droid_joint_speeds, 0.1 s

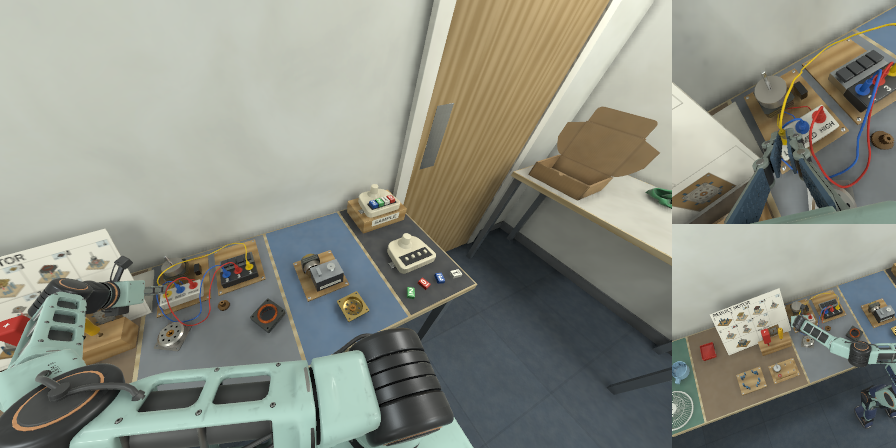R joints -78 82 -62 61 -141 -48 -123, 578 456 89, 53 -17 -83, -31 -95 0, 10. Torso joints 438. Base. Camera -5 101 757, 65 -30 -70, -41 -91 0

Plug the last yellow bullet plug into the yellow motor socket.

[0.00, 0.00, 0.00, 0.00, 0.00, 0.00, 0.00, 1.00, 0.000, 0.000, 0.000, 0.00]
